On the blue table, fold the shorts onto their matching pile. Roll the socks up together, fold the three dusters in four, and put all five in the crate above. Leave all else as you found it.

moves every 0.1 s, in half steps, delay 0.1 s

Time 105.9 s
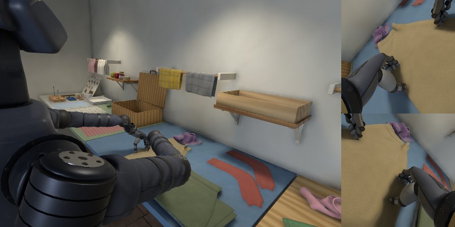C515 R503629471500600500559500581056t515512624i521582625m504583625r488583621l473584609e512573373 L467629511500600500413500450056t515489625i521418625m504417625r488417622l473415609e379568458

R500504500 L500504500
R500506500 Lt500500499
R500506500t499500500 L500506500
Lr500501500
Lm499501501
Lt501500500
Rt500499500 Li501499500
Rt500504500i500496500m500496500r500496500l500495500 Lt500495500i500504500m500504500r500504500l500503500
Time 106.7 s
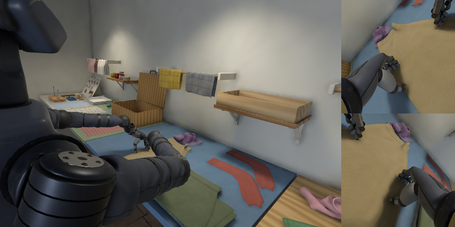C515 R503630471500600500559500581056t515512624i521582625m504583625r488583621l473584609e512573373 L467630511501600500413501450056t515489624i521418625m504418626r488417622l473415609e379568458

R500506500t500505500i500495500m500495500r500495500l500494500 Li500505500m500506500r500505500l500504500
R500508500m500495500r500495500l500494500 Lt500495501r500505500l500504500
Rt500505500i500495500m500495500r500495500l500494500 L500508500t500495501i500505500m500505500r500505500l500504500
Ri500495500m500495500r500495500l500494500 Lt500496500i500505500m500506500r500505500l500504500
Rt500504500i500495500m500495500r500495500l500494500 Lt500495500i500505500r500505500l500504500
Rt500505500i500495500m500495500r500495500l500495500 Lt500495500i500505500m500506500r500505500l500504500
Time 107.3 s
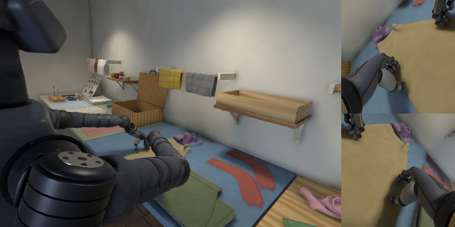C515 R503630471500600500559500581047t515515624i521577626m504576625r488575621l473574609e511573373 L467630511501600500413501450045t515484625i521424625m504425626r488425622l473422609e379568458

R502510499i500494500m500495500r500495500l500495500 L498510501t500495500i500505500m500506500r500505500l500504500
Rt500505500i500494500m500495500r500495500l500495500 Lt500494500i500506500m500506500r500505500l500504500
Rt500506500i500494500m500494500r500495500l500495500 Lt500494500i500506500m500506500r500505500l500504500
Rt500506500i500493500m500494500r500495500l500495500 Lt500493500i500506500m500506500r500505500l500505500
Rt500506500i500493500m500494500r500495500l500495500 Lt500493500i500506500m500506500r500505500l500505500
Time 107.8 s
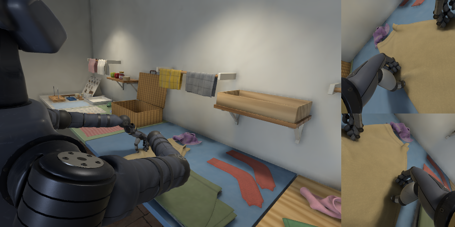C515 R503630471500600501559500581038t515518625i521572626m504570626r488567621l472566609e511573373 L467630511501600500413501450034t515480625i521431626m504431626r488432622l472428609e379568458

Rt500507500i500493500m500494500r500495500l500495500 Lt500492499i500507499m500506499r500505500l500505500
R502510499t500508499i500492499m500494499r500495500l500495500 L498510501t500492499i500507499m500506499r500505500l500505500
Rt500508499i500491499m500494499r500495500l500495500 Lt500492499i500507499m500506499r500506500l500505500
Rt501508499i500492499m500494499r500495500l500495500 Li500505500m500505500r500506500l500506500
R504508498i500493500m500495500r500495500l500495500 Lt500494500i500505500m500505500r500506500l500506500
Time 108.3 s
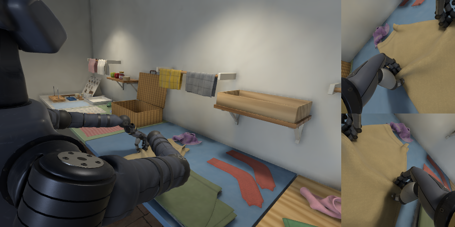C515 R503630471500600501559500581023t515525624i522563626m504562625r488560621l472559609e511573373 L467630511501600500413501450019t515473625i521439625m504439625r488439622l472436609e379568458

Rt500506500i499493499m500495500r500495500l500495500 Lt500494500i500505500m500505500r500506500l500506500
R502510499t500506500i499492499m500495500r500495500l500495500 Lt500493500i500506500m500505500r500506499l500506500
R502510499t500506500i499491499m500495500r500495500l500495500 Lt500496499i500507499m500505500r500506499l500506500
Rt500508499m500494499r500495500l501496500 Li500508499m500506500r500506499l500506500
Rt500503499i500497499m500494499r500495500 Li500508499m500506500r500505500l501506500
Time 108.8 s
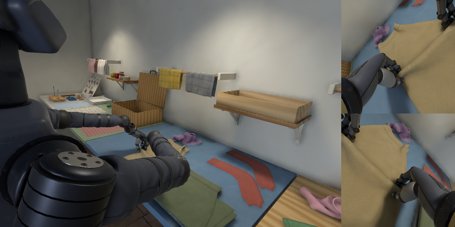C515 R503629471500600501559499581013t515528625i521557627m504556626r488552622l472551609e511573373 L467629511501600500413501450012t515471626i521444626m504445626r488448621l472446610e379568458

Rm500494499r500496500 Li500507499m500507499r500505500
Rm500496499r500497500l500499500 L496510502t500495499i499507498m500503499
Rt501517496i499490497m500497498r500499500 Lt501482495i499509496m501505497
Rt503530490i499484494m500494496 Lt503470490i498514494m501508496
Rt504538484i498479491m500491495 Lt504462484i498519491m501510495
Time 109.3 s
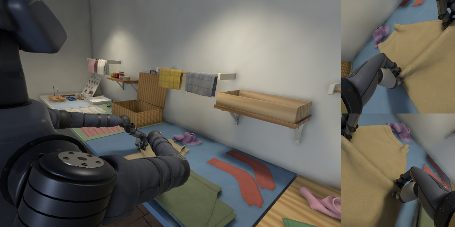C515 R503630471500600501559500581008t515530625i521554626m504553625r488547622l472549609e511573373 L467630511501600500413501450004t515468625i522449626m504449625r488453622l473451610e379568458

Rl500501500 Lt504465484
L498510501t504466483i498521490m501511494
Ri497480491m501490495r500499500 Lt504466483i498522490
Rt503533484 Lt504466484
Rm501489495l500499500
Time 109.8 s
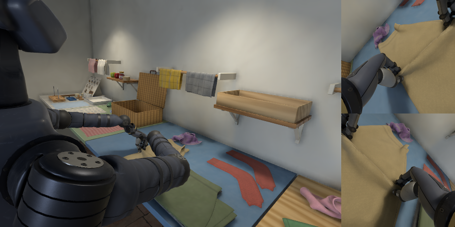C515 R503629471500600501559500581004t516535624i521553626m503554625r487547622l472550609e511573373 L467629511501600500413501450002t516465624i522448626m505449626r487453622l473451610e379568458

Rt503533485i498479491 L498512501t504465484m500512494
Rm502489495
hold
Rt503534484i497479490m502488495 Lt504464483i497522490
Lm503512495
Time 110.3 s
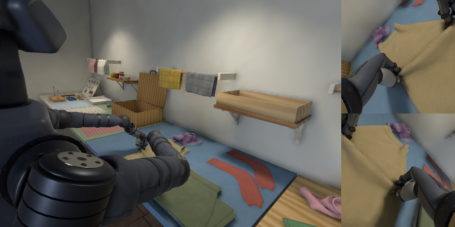C515 R503629471500600501559499581003t517535624i522553626m504554626r487547622l472549609e511573373 L467629511501600500413501450001t516465625i522448626m502450626r488453622l473451610e379568458

hold
Rt503535484 Lm502512494
Ri497478490 L498512501i498522489
L498510501
hold
Rm501488494 L498512501
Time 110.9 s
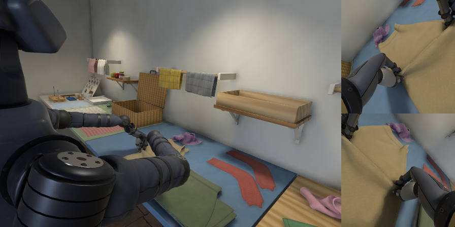C515 R503629471500600501559499581003t516535624i521553626m503553626r487547622l472549609e511573373 L467629511501600500413501450001t517466625i521449626m508451626r488453622l473451610e379568458

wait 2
R506508498 L498506501
R506502498e506490500 L498502501
R506492500t503535483e511480500 L496492502
R506482498499500498500e512480502 L496480502
R505472496e513482499 L499468503
R506460498e513480499 L497460503502498499500
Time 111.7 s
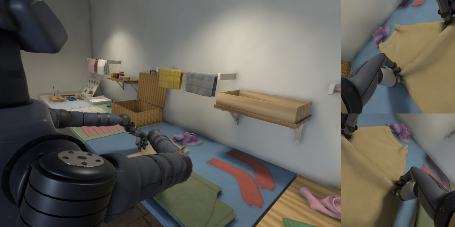C515 R503627471501600500558499581003t516535624i521553626m503553626r487547622l472549609e514569373 L467627511500600500413500450001t517466625i521449626m508451627r488453622l473451610e378566459

R506454498501500497500e514478498 L496454502504498498500
R506448498505502496500e517474499 L497446503506500498500
R506444498504502494500e518460501 L497442503505500496500
R506440498504500494500e518456501 L496440502504500494500
R503440497504500494500e515464500 L497440503506500493500
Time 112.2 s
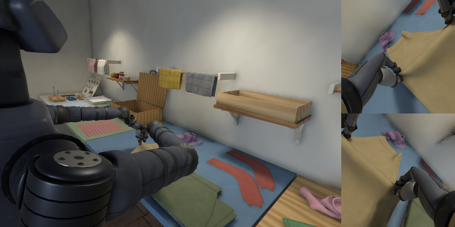C515 R504613471504600503558495581003t516535624i521553626m503553626r487547622l472549609e518560374 L467613511503600503413504450001t518466625i521449626m508450627r488453622l473451610e374561459

R503442497506500493500e514470498 L497440503507500495500
R504444498506500493500e511472500 L497440503507500495500
R504444498504500494500 L497444503505500496500
R504454498503502497500 L497454503505498496500
R504468498503502497500m501487494 L498466501503498497500
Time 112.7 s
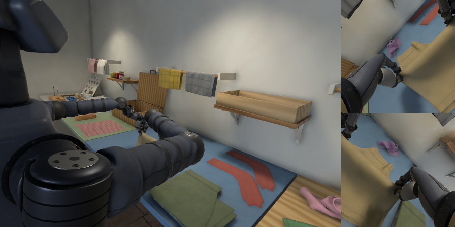C515 R504598471509599508558488581003t516536624i521553626m503553626r487547622l472549609e520553373 L467598512508599508414511451001t518465625i521449626m508450627r488453622l473451610e371557460

R504482498 L498482501
L497492503
Rt503536483i498476489
hold
hold
Rm504488494
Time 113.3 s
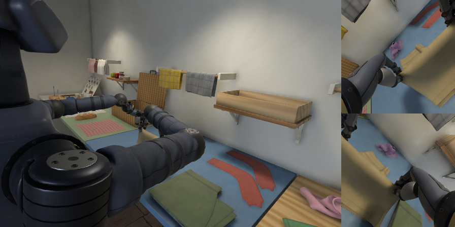C515 R504595471510599509558487580002t516536625i521553627m501552626r487547622l472549609e520552374 L467595512509599509414512450001t518465625i521449626m508450627r488453622l473451610e371557460

hold
hold
hold
hold
R502486499 L497484503504500498500
R500472500503500497500 L497470503505500496500
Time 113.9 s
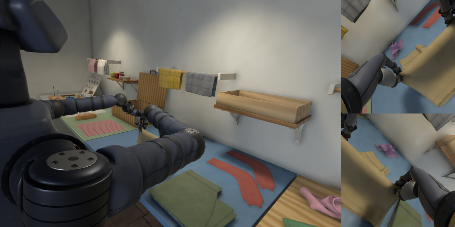C515 R504595471510599509558487580002t517536625i521554627m504553627r487547622l472549609e520552374 L467595512509599509414512450001t518465625i521449626m508450627r488453622l473451610e371557460

R498458501504500494500 L495456504504500494500
R498446501506500493500 L495446504506500493500
R501432502508500492500e502462504 L497432503508500492500
R504426500509500490500e504456500 L501424502510500492500
R507422495509500490500 L506420498509500490500
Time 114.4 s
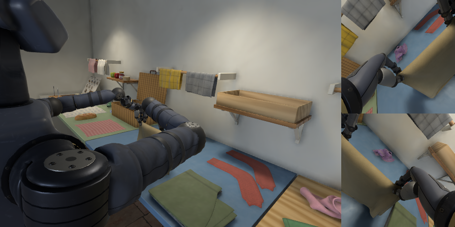C515 R504581472516598514557479580002t517536625i521554627m504553627r487547622l472549609e521544374 L467581513515598514415520452001t518465625i521449626m508450627r488453622l473451610e368553460

R511422491509500490500 L512422493509500490500
R521426487509500490500 L521424487509500490500
R530432479507500491500 L526430480509500490500
R537438474508500492500 L535438475510500492500e515482505
R543444467508500492500 L543444469508500492500e519480505
